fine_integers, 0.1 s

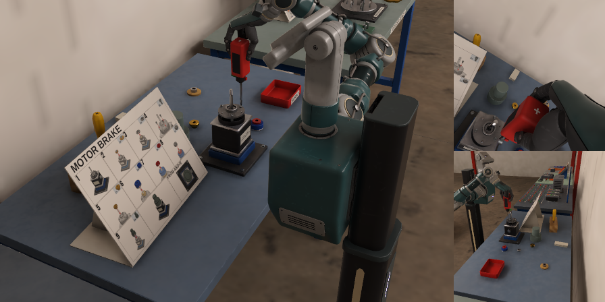R 418 -350 1099, 6 8 -100, 100 -6 6, 35, tips 18 19 124, 25 69 125, 8 68 124, -10 43 56, -22 42 51. Base. Camera -279 973 1803, 40 -71 -57, -88 -48 -2
41811,-34989,109939,-22751,-21423,-1518,3476,1790,1900,12379,2463,6903,12512,790,6849,12445,-1028,4339,5594,-2184,4167,5079,0,0,0

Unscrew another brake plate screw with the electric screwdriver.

41746,-34984,109971,-22738,-21398,-1559,1937,2386,7834,8978,2012,3984,11307,493,4218,11092,-1037,4341,5586,-2132,4167,5085,8,-3,-3
